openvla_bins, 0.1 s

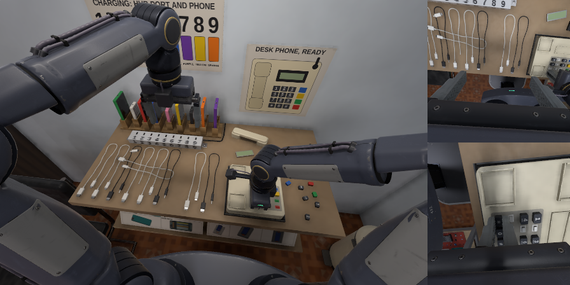R 132 196 626, 0 66 75, 12 -75 66, 12. L -103 -59 510, 0 66 75, 99 9 -8, 110. Base. Camera 1511, 0 -66 -75

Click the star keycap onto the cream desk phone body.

128 128 128 128 128 128 62 128 128 128 128 128 128 255 128 128 128
